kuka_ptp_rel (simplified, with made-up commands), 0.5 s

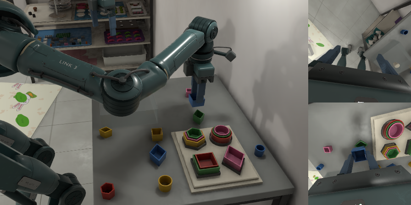R joints 57 57 -43 76 -112 103 38, 501 -456 97, 0 -1 -100, -48 -87 0, 39. L joints 103 12 -95 84 -77 89 -109, 466 -5 188, 0 0 -100, 0 -100 0, 110. Torso joints 374. Base. Camera -98 -948 612, 53 62 -58, 76 -65 0

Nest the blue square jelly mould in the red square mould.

R: PTP_REL {A1 -15.18, A2 22.21, A3 4.45, A4 3.23, A5 13.66, A6 -10.46, A7 -12.00}
R: GRIP(35.3)
